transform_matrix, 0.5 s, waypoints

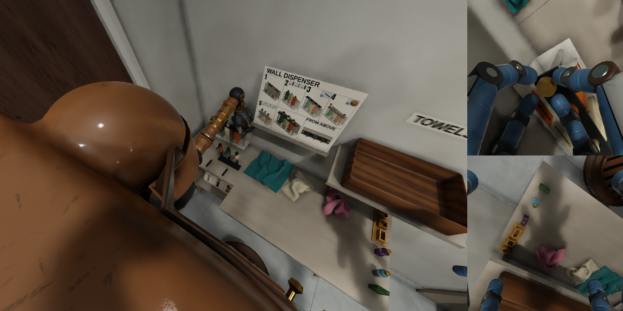R 487 -455 468, 0 0 -100, 0 100 0, 195, tips 0 -110 179, 109 0 179, 0 109 179, -109 0 179. L 684 546 198, 20 -10 -97, -91 -40 -15, 34, tips 0 27 179, 27 0 179, 0 -27 179, -25 0 178. Base. Head 45 53. Camera 87 51 946, 42 42 -80, 71 -70 0
right matrix: -1.000 0.000 -0.002 0.487 0.000 1.000 0.001 -0.455 0.002 0.001 -1.000 0.468; gripper: 0.195; thumb: 0.000 -0.110 0.179; index: 0.109 0.000 0.179; middle: 0.000 0.109 0.179; ring: -0.109 0.000 0.179
left matrix: 0.373 -0.906 0.202 0.684 -0.913 -0.397 -0.095 0.546 0.166 -0.149 -0.975 0.198; gripper: 0.034; thumb: 0.000 0.027 0.179; index: 0.027 0.000 0.179; middle: 0.000 -0.027 0.179; ring: -0.025 0.000 0.178
base: 0.000 0.000 0.000
head: 0.790 0.930

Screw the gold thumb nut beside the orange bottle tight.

right matrix: -1.000 0.000 -0.001 0.487 0.000 1.000 0.000 -0.454 0.001 0.000 -1.000 0.468
left matrix: 0.360 -0.919 0.162 0.684 -0.919 -0.379 -0.110 0.547 0.162 -0.110 -0.981 0.197; gripper: 0.022; thumb: 0.000 0.020 0.178; index: 0.023 0.000 0.178; middle: 0.000 -0.022 0.178; ring: -0.022 0.000 0.178
